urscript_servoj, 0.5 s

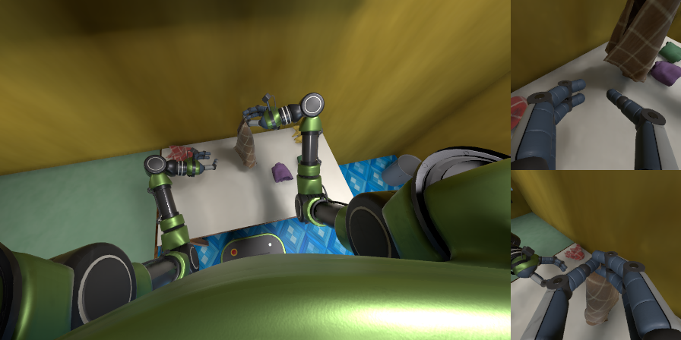R joints 7 14 117 81 -107 55, 574 -72 363, 61 68 -40, 74 -67 0, 0, tips 0 -3 146, 12 3 147, -12 4 147. L joints 11 0 107 67 -107 35, 533 112 172, 58 -58 -57, -70 -71 0, 30, tips 0 24 145, 12 -23 147, -12 -23 146. Torso joints 647. Base. Head -11 63. Camera 96 -12 853, 44 -9 -89, -19 -98 0
servoj([0.1232, 0.2504, 2.0443, 1.4183, -1.8725, 0.9542]) # right
rq_move(255) # right
set_thumb([0.000, -0.003, 0.146]) # right
set_index([0.012, 0.003, 0.147]) # right
set_middle([-0.012, 0.004, 0.147]) # right
servoj([0.1853, 0.0040, 1.8708, 1.1727, -1.8704, 0.6172]) # left
rq_move(194) # left
set_thumb([0.000, 0.024, 0.145]) # left
set_index([0.012, -0.023, 0.147]) # left
set_middle([-0.012, -0.023, 0.146]) # left
set_torso([0.647])
set_base([0.000, 0.000, 0.0000])
set_head([-0.1917, 1.0984])

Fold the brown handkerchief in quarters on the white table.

set_thumb([0.000, 0.008, 0.140]) # right
set_index([0.012, -0.004, 0.143]) # right
set_middle([-0.012, -0.006, 0.143]) # right
rq_move(193) # left
set_middle([-0.012, -0.023, 0.147]) # left
set_base([0.000, 0.000, -0.0001])
set_head([-0.1933, 1.0984])
